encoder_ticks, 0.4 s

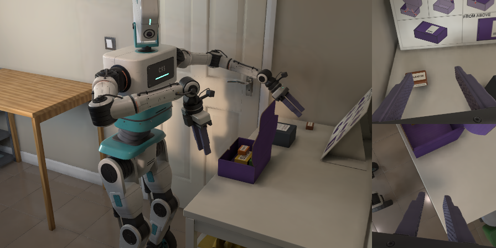R joints 88 55 -78 108 93 -86 -7, 472 -204 1022, 14 21 -97, 87 -49 2, 35. L joints 45 76 -54 81 69 -30 19, 616 566 943, 77 8 -63, 13 -99 3, 78. Torso joints 394. Base. Camera 1112 -1402 1694, -47 79 -39, 86 52 0
3053,2671,1161,3278,3109,1070,1966,35,2556,2913,1432,2969,2829,1703,2261,78,394,0,0,2048

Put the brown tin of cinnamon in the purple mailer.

3052,2672,1161,3278,3109,1070,1966,35,2537,2856,1430,2820,2889,1809,2141,78,394,0,0,2048
